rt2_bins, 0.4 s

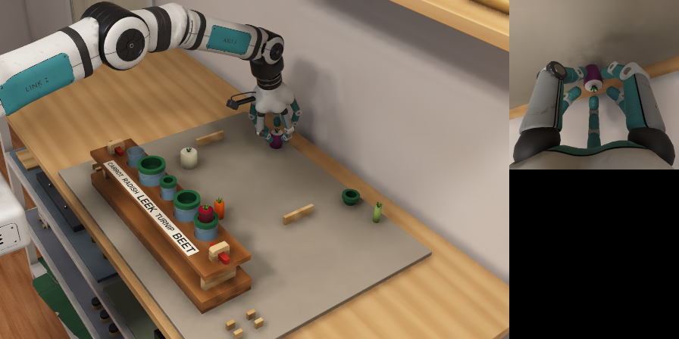R 847 132 909, 24 4 -97, 93 28 24, 45, tips 0 -31 147, 30 -10 147, 18 25 147, -18 25 147, -30 -9 147. Base. Camera 3 -905 1729, 49 65 -58, 82 -58 4

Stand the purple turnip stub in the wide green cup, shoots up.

0 128 128 123 128 128 128 227 128 134 128 123 129 128 125 124 128 131 124 128 133 129 128 128 128 128
